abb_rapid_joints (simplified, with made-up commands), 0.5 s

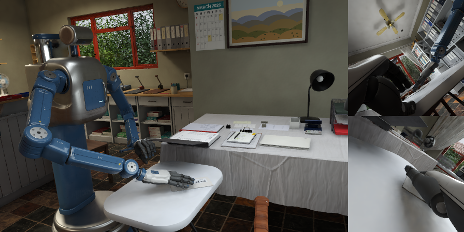R joints 52 48 -90 92 27 -11 44, 729 -151 615, 18 25 -95, 75 59 30, 40, tips 79 147 106, 38 199 143, 6 217 145, -25 206 138, -56 172 124. L joints -18 44 -42 116 51 28 -33, 459 80 697, 70 -49 -52, -42 31 -86, 36, tips 21 -38 176, 30 -95 178, 6 -95 178, -18 -96 173, -39 -99 155. Torso joints 332. Camera 1390 -1308 1346, -44 87 -22, 90 44 -7
T_ROB_R: MoveAbsJ [52.0,47.6,-90.1,91.6,26.8,-11.2,44.2], v10, fine, tool0;
T_ROB_R: g_MoveTo 39.7;
T_ROB_R: Set_thumb [79.1,147.5,105.5];
T_ROB_R: Set_index [37.6,199.5,143.1];
T_ROB_R: Set_middle [6.1,217.4,144.7];
T_ROB_R: Set_ring [-25.2,205.6,138.3];
T_ROB_R: Set_little [-56.1,172.3,124.1];
T_ROB_L: MoveAbsJ [-18.0,43.8,-42.4,115.6,50.8,28.5,-32.9], v10, fine, tool0;
T_ROB_L: g_MoveTo 36.0;
T_ROB_L: Set_thumb [21.3,-37.8,176.4];
T_ROB_L: Set_index [29.7,-95.2,178.2];
T_ROB_L: Set_middle [5.9,-95.0,177.8];
T_ROB_L: Set_ring [-17.7,-95.5,172.7];
T_ROB_L: Set_little [-39.3,-98.7,155.1];
Set_torso [332.0];

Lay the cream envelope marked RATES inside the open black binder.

T_ROB_R: MoveAbsJ [50.3,47.0,-89.1,90.1,25.8,-10.2,44.0], v30, fine, tool0;
T_ROB_R: g_MoveTo 39.5;
T_ROB_R: Set_thumb [79.2,148.0,105.8];
T_ROB_R: Set_index [38.2,203.7,137.6];
T_ROB_R: Set_ring [-25.2,205.7,137.9];
T_ROB_R: Set_little [-56.8,175.0,120.4];
T_ROB_L: g_MoveTo 35.3;
T_ROB_L: Set_thumb [21.3,-38.1,176.3];
T_ROB_L: Set_index [29.7,-95.3,177.9];
T_ROB_L: Set_middle [5.9,-94.9,177.7];
T_ROB_L: Set_ring [-17.6,-95.9,172.6];
T_ROB_L: Set_little [-39.2,-98.9,155.1];
